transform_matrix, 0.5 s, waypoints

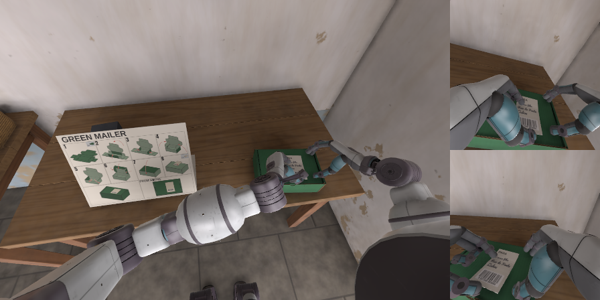R 451 -413 106, 16 51 -84, 99 -13 11, 81, tips 21 7 153, 29 108 155, 6 108 155. L 427 -315 114, 5 -74 -67, -99 -14 9, 43, tips 21 -15 153, 21 -102 155, 8 -55 93. Base. Camera 118 -10 743, 57 -8 -82, -14 -99 0
right matrix: 0.055 0.985 0.161 0.451 0.850 -0.131 0.511 -0.413 0.524 0.109 -0.844 0.106; gripper: 0.081; thumb: 0.021 0.007 0.153; index: 0.029 0.108 0.155; middle: 0.006 0.108 0.155
left matrix: 0.162 -0.986 0.047 0.427 -0.656 -0.143 -0.741 -0.315 0.738 0.089 -0.669 0.114; gripper: 0.043; thumb: 0.021 -0.015 0.153; index: 0.021 -0.102 0.155; middle: 0.008 -0.055 0.093
base: 0.000 0.000 0.000

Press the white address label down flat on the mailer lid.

right matrix: 0.064 0.987 0.146 0.450 0.847 -0.131 0.515 -0.413 0.528 0.091 -0.845 0.101; middle: 0.005 0.109 0.156
left matrix: 0.165 -0.985 0.044 0.415 -0.656 -0.143 -0.741 -0.315 0.736 0.093 -0.670 0.112; index: 0.022 -0.101 0.155
base: 0.000 0.000 0.001
